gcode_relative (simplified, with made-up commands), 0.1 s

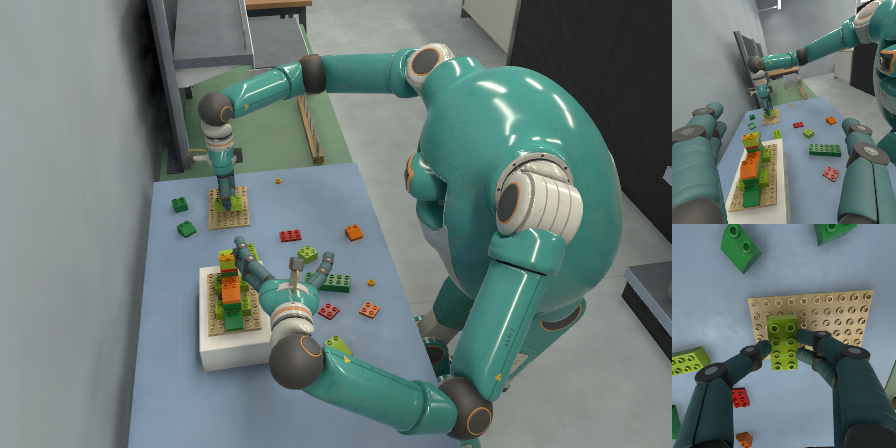R 537 -272 55, 0 0 -100, -4 -100 0, 25, tips 0 -22 145, 12 20 146, -12 20 146. L 445 163 245, -5 -100 -7, -97 6 -24, 126, tips 0 75 145, 12 -74 147, -12 -74 147. Base. Camera 498 910 907, -14 -77 -63, -98 19 0

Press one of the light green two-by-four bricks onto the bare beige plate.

T1 G91 G1 X0.0 Y0.0 Z0.0 A0.0 B0.0 C0.0 S10.1
